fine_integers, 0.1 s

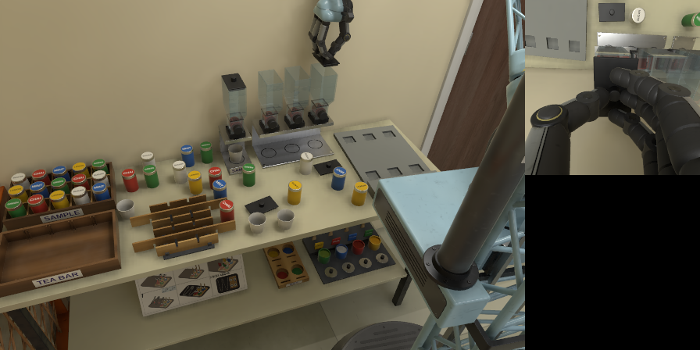R 793 146 391, -1 5 -100, -11 99 5, 12, tips 0 -16 175, 30 6 176, 0 20 179, -30 5 176. Base. Camera -402 600 962, 73 -15 -66, -19 -98 1
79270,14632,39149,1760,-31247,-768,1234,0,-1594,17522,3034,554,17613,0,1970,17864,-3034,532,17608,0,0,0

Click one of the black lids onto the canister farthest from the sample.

79292,14637,39132,1768,-31332,-746,0,0,-1494,17522,3034,754,17713,0,1170,17564,-3034,732,17708,24,0,0
